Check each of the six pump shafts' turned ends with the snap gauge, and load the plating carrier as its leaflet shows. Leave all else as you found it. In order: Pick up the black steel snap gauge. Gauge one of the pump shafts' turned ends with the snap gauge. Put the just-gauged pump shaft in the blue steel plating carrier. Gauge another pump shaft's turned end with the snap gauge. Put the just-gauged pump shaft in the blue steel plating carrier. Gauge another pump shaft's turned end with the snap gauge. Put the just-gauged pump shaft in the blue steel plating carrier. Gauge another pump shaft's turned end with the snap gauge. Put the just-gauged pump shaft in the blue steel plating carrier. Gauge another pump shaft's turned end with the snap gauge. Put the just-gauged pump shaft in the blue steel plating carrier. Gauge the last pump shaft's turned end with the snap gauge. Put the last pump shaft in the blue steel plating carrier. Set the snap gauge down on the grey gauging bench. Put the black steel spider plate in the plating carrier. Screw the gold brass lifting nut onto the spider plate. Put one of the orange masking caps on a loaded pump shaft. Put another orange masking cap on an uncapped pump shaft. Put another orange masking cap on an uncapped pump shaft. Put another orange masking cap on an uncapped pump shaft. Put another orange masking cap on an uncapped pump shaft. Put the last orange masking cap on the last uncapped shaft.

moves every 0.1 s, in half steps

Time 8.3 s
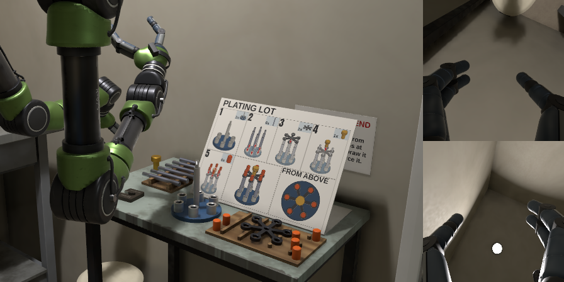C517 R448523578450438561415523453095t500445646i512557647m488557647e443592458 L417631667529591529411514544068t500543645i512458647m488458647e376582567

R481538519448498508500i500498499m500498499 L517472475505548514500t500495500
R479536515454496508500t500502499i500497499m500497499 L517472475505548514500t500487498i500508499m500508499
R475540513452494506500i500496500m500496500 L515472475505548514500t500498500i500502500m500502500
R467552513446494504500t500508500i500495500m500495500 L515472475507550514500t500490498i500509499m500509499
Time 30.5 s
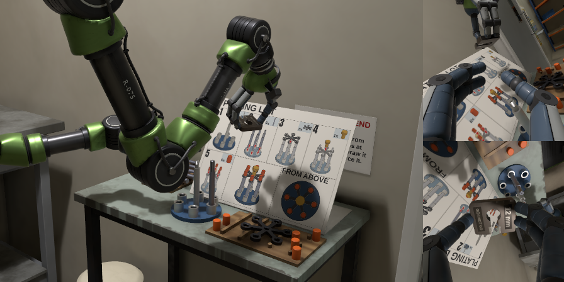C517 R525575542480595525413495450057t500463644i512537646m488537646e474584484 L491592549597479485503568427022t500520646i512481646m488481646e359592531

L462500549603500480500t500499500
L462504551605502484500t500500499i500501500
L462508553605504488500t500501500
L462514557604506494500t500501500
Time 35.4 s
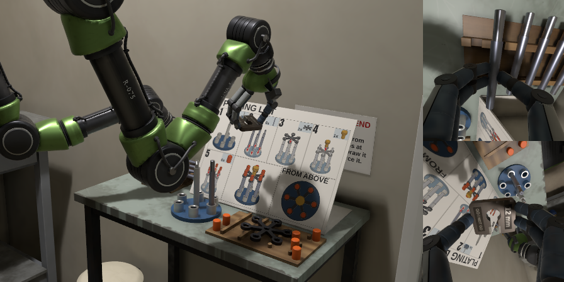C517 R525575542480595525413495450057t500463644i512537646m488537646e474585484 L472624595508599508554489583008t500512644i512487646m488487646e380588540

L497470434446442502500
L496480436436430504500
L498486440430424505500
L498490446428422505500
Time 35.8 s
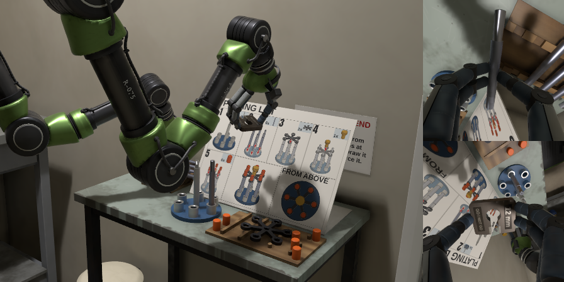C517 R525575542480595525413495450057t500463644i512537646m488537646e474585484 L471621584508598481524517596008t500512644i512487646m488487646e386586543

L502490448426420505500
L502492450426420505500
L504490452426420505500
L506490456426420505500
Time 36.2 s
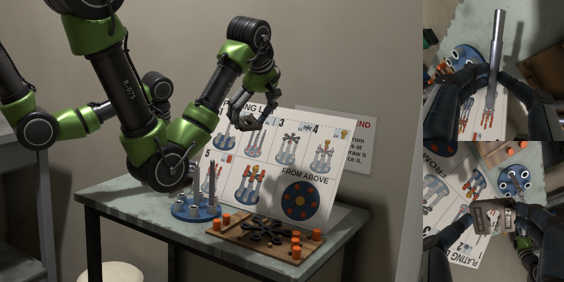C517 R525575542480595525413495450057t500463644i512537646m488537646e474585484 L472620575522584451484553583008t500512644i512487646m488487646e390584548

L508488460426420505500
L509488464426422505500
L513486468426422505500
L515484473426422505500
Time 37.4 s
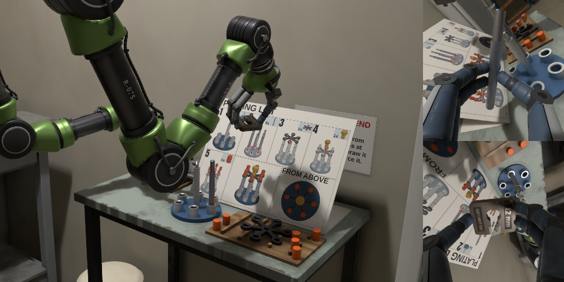C517 R525575542480595525413495450057t500463644i512537646m488537646e474585484 L486609565591521464460568438008t500512644i512487646m488487646e374589543

L550450502426422503500t500476487i500523488m500522489
L562442502428424503500
L582428497442436502500
L598418490456454500500
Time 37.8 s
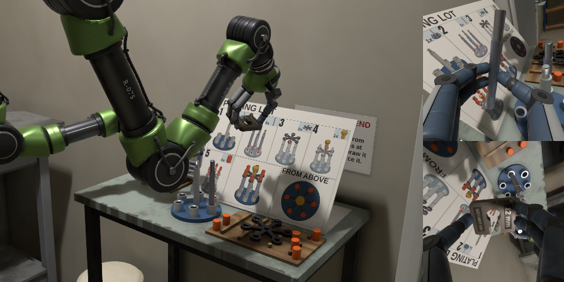C517 R525575542480595525413495450057t500463644i512537646m488537646e474585484 L495601566599516496490537408008t500513644i512487646m488487646e370591538

L605422470474472499500
L598434454
L576454445
L552470448
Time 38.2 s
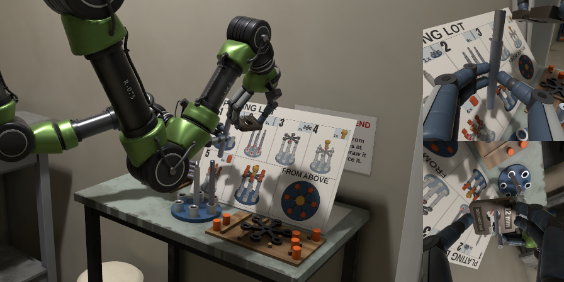C517 R525575543480595525413495450057t500463644i512537646m488537646e474585484 L511590561598517506502526404008t500513644i512487646m488487646e378589539

L527484463
hold
hold
hold
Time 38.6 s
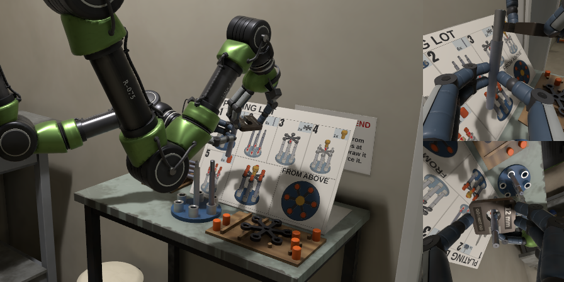C517 R525575542480595525413495450057t500463644i512537646m488537646e474585484 L515589557598516507502526404008t500513644i512487646m488487646e380589539

hold
hold
hold
L496496498
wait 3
R492492508500502498500
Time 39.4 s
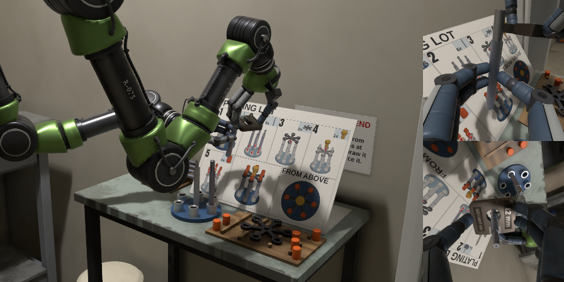C517 R525575542480595525413495450057t500463644i512537646m488537646e474585484 L515589557598516506502527404008t500513644i512487646m488487646e380589539

R489488516
R485484521
R483484523502500498500 L496496500
R483488521
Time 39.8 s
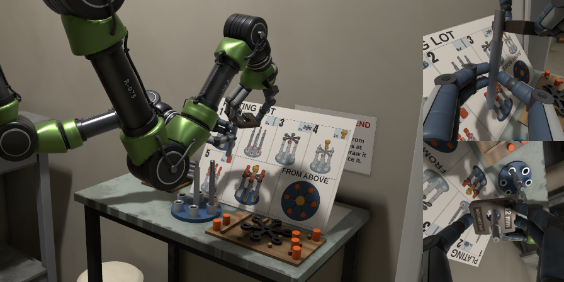C517 R524573545481595525413496451057t500463644i512537646m488537646e474584486 L515589557598516506502527404008t500513644i512487646m488487646e380589539

R485490519
R487490516 Lt500476489
R489492514
R492492510
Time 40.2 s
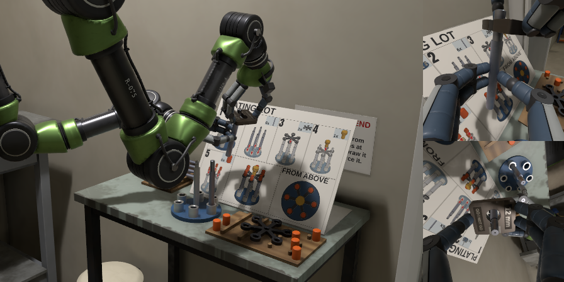C517 R522572548482595526413497451057t500463644i512537646m488537646e474584488 L515588557598516506502527404008t500513644i512487646m488487646e380589539

hold
hold
hold
hold
R500500490
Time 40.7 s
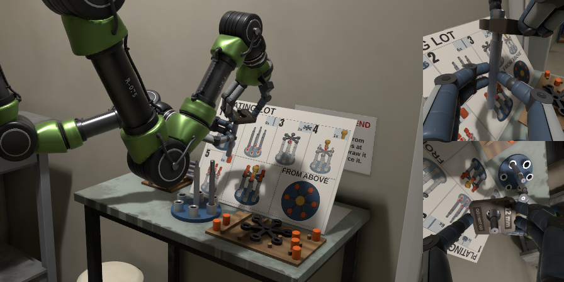C517 R522572549482595526413497451057t500463644i512537646m488537646e474583488 L515588557598516506502527404008t500513644i512487646m488487646e380589539

R507502482 L496498500
R511506474 L492496506
R511508472 L486494509498500498500
R511510472 L474502507490502494500
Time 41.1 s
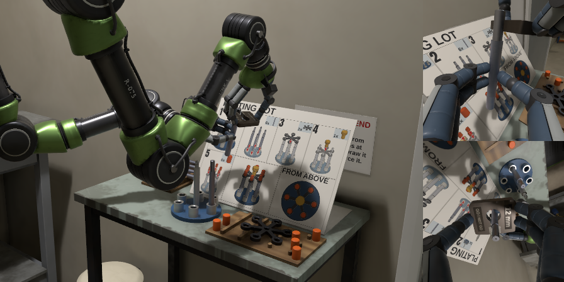C517 R524573545482595526413497451057t500463644i512537646m488537646e474584486 L514588558599516506502526403008t500513644i512487646m488487646e380589539

R509508474498500500500 L460514498480506487500
R507504482 L446532488469508481500
L441546480463510477500
L447552478465508479500
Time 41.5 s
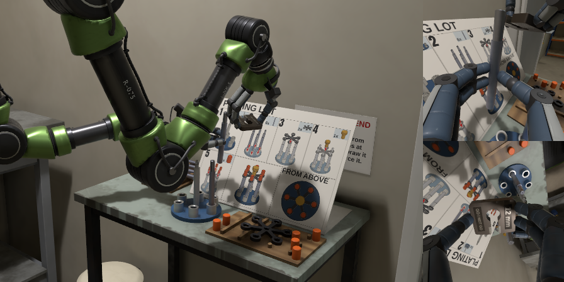C517 R525575543481595525413496451057t500463644i512537646m488537646e474585485 L507593556600507500499511401008t500513644i512487646m488487646e373590537

R498498498 L461550478473506483500
L477546485
L488548490492502494500
L494558494
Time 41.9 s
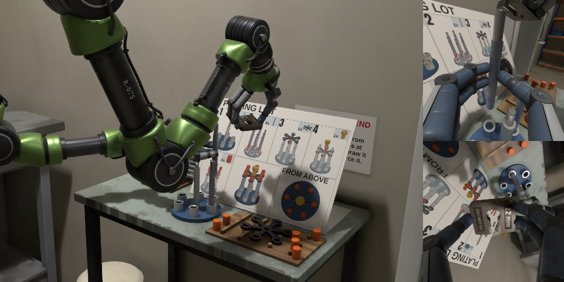C517 R525575543481595525413496451057t500463644i512537646m488537646e474585485 L503601553600501498498501400008t500513644i512487646m488487646e370591536

L496568498
L496566498
L496556500
L496538500
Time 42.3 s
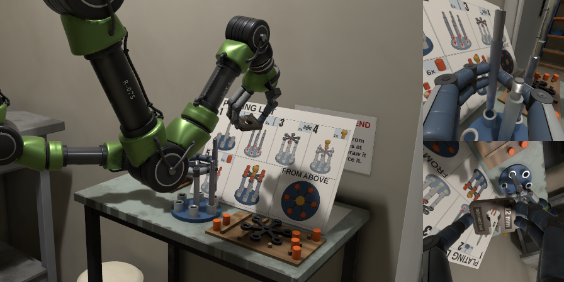C517 R525575543481595525413496451057t500463644i512537646m488537646e474585485 L503611553600501497497501400008t500513644i512487646m488487646e371591536

hold
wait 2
L498498498
hold
hold
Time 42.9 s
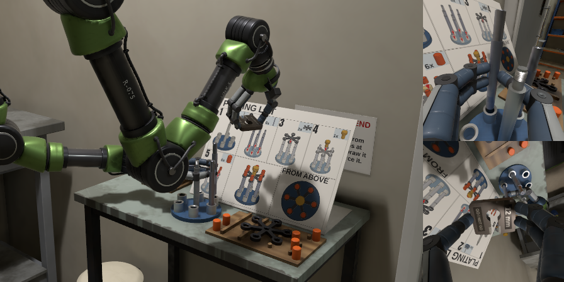C517 R525575543481595525413496451057t500463644i512537646m488537646e474585484 L503613553600501497497501400008t500513644i512487646m488487646e372590537

hold
L498504500498500500500
L498514500496500500500
L496524500
L496530500
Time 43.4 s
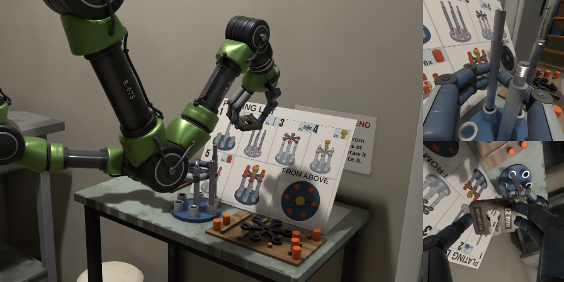C517 R525575543481595525413496451057t500463644i512537646m488537646e474585485 L503615553600501497497500400008t500513644i512487646m488487646e372590537

L498534500
L498536500
L498526498
L496514498
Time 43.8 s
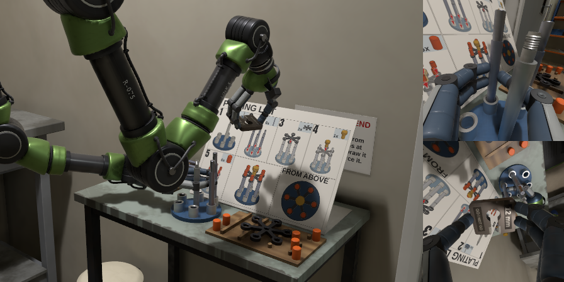C517 R525575543481595525413496451057t500463644i512537646m488537646e474585485 L503620553600501497497499400008t500513644i512487646m488487646e374590538

hold
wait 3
Lt500482491i500518491m500517492
L498496500t500494498i500506498m500506498
Lt500501500i500499500m500499500
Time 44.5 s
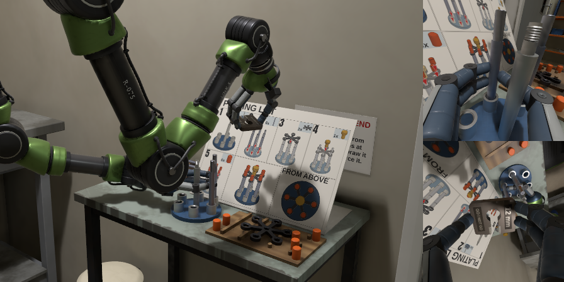C517 R525575543481595525413496451057t500463644i512537646m488537646e474585485 L503621553600501497497499400009t500513645i512487646m488487646e374590538

L498492500t500502500i500498500m500498500
L494474500t500503500i500497500m500497500
L492454500t500503500i500497500m500497500
L490432500i500497500m500497500
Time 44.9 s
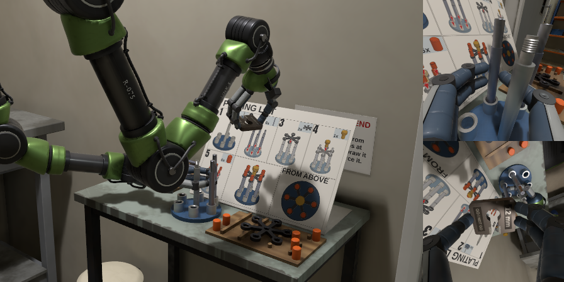C517 R525575543481595525413496451057t500463644i512537646m488537646e474585485 L503618553600501497497499400016t500517645i512484646m488484646e373590537

L490418500t500502500
L490414500t500502500i500498500m500498500
L488420500
L486436503t500502500
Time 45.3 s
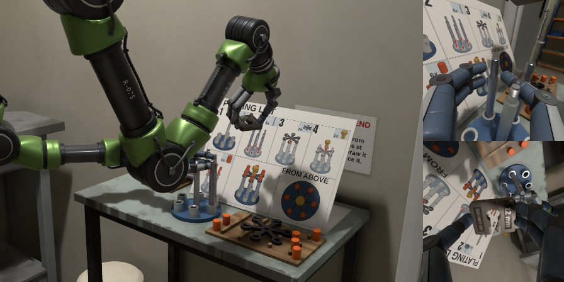C517 R525575543481595525413496451057t500463644i512537646m488537646e474585485 L501606553600501497497499400021t500519645i512482646m488481646e369591535

L484452507i500499500
L475470519
L467484533i500501500
L452504562t500497499i500503499m500502499
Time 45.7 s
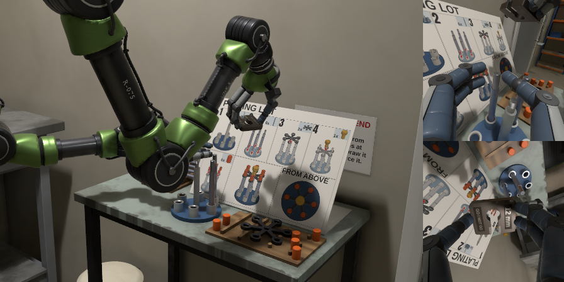C517 R525575543481595525413496451057t500463644i512537646m488537646e474585485 L498600556600501497497499400023t500521645i512481646m488481646e367591535

L440522590t500499500i500501500m500501500
L432540613506506496500t500497499i500503499m500503499
L433550624514514493500t500492497i500506498m500506498
L446548610533532483500t500502501i500499501m500498501
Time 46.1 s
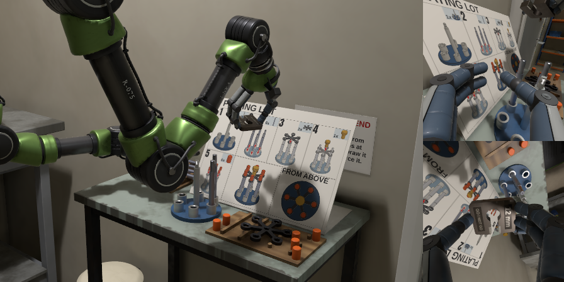C517 R525575543482595525413496451057t500463644i512537646m488537646e474585485 L489605571600500495495502400015t500517644i512485645m488484645e368591538

L460542591551550476500t500499500i500501500m500501500
L473530567565564470500t500504502i500496501m500497501
L480522553571570469500i500498501m500499501
L484516543575572469500
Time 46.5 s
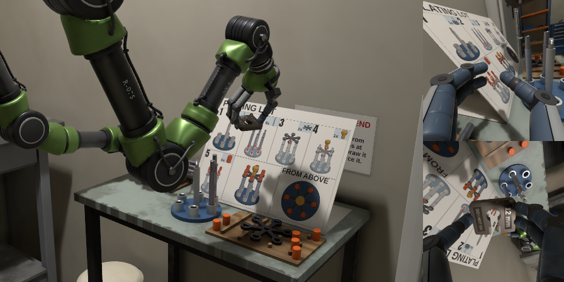C517 R525575543482595525413496451057t500463644i512537646m488537646e474585485 L484611583594492466470534411018t500518645i512483646m488483646e381585557

L484512539577572469500m500499501
L487510538581572469500
L487508536581572469500
L489508534583570469500
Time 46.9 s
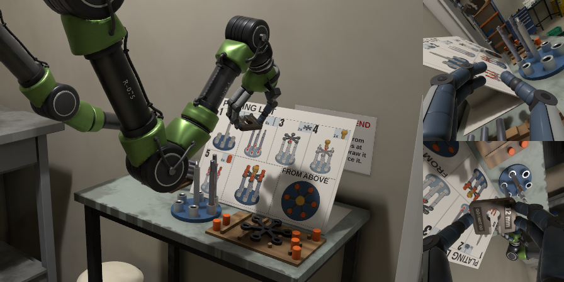C517 R525575543482595525413496451057t500463644i512537646m488537646e473585484 L482614589573499432452571448020t500519645i512482647m488482647e397570575

L489508532585568471500
L489510532585566471500
L491510530587566471500
L491508530587564471500
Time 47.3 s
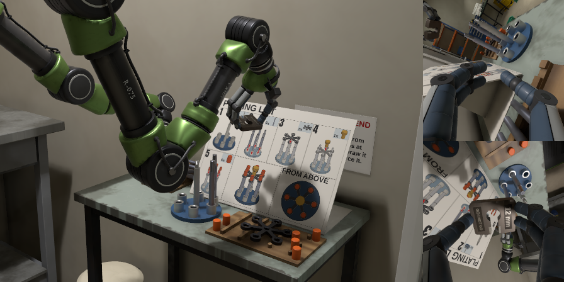C517 R525575543482595525413496451057t500463644i512537646m488537646e473585484 L480616593547525415457590503020t500519645i512482647m488482647e405561580

L491508528589564473500
L491508526589562475500
L491508524589562475500i500501499m500501499
L491508520589562477500t500499501i500501500m500501500
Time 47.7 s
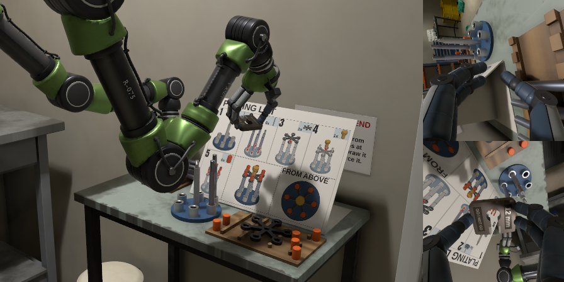C517 R525575543481595525413496451057t500463644i512537646m488537646e473585484 L479619598524559423480581556020t500519645i512482647m488482647e404567573

L491508518589562477500t500499500
L491508516589562481500
L491508514589562483500
L492508512589564485500
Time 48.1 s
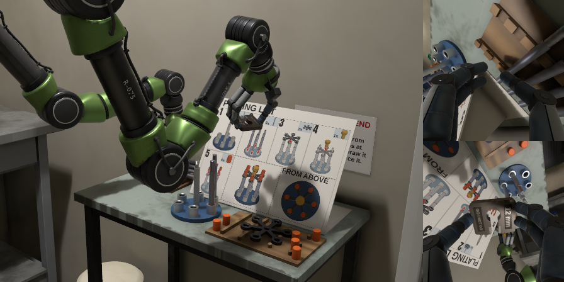C517 R525575543481595525413496451057t500463644i512537646m488537646e473585484 L478621602511588453512546588018t500518645i512483647m488483647e400575561

L492506510589564487500
L492506508582562491500
L492506506574556495500
L494504506558544496500
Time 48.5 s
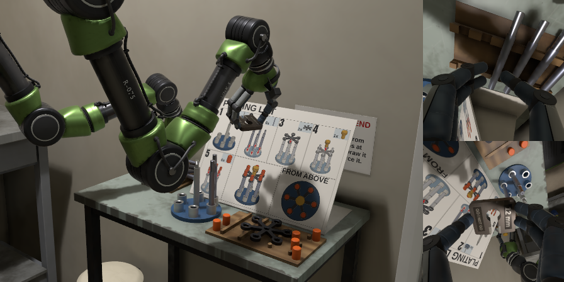C517 R525575543481595525413496451057t500463644i512537646m488537646e474585484 L477623604507600493545503589018t500518645i512483647m488483647e391583549

L494504504542534498500
L496502502526520499500
hold
hold
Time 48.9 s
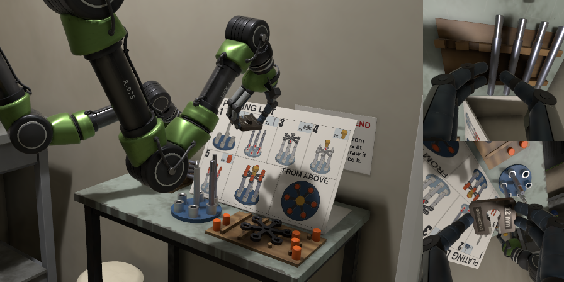C517 R525575543481595525413496451057t500463644i512537646m488537646e474585484 L476624605508599511557487581018t500518645i512483647m488483647e386586545

hold
hold
L498510500
L498522502500502498500
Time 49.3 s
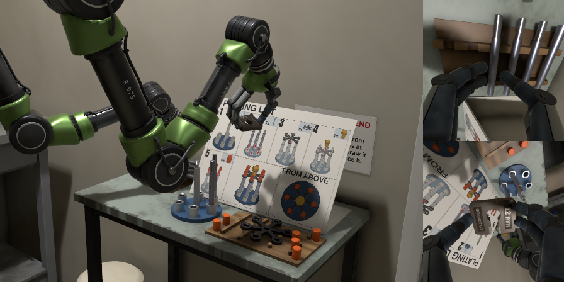C517 R525575543481595525413496451057t500463644i512537646m488537646e474585484 L476624605508599512557486581018t500518645i512483647m488483647e386586545

L498534502
L498538504
L500536504
L500530502t500496500i500505500m500505500
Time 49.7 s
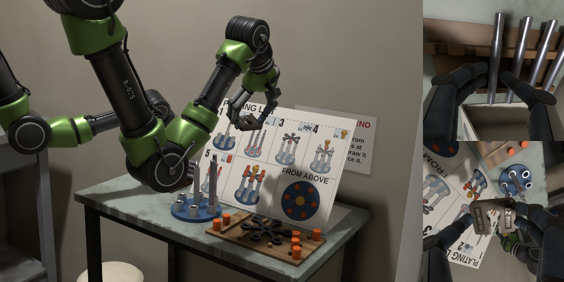C517 R525575543481595525413496451057t500463644i512537646m488537646e474585484 L476630606508599511558486580018t500518645i512483647m488483647e385586545

L500522502i500506500
Lt500496501i500506500m500506500
L498506500t500501500i500501499m500506499
Lt500494498i500506498m500505498
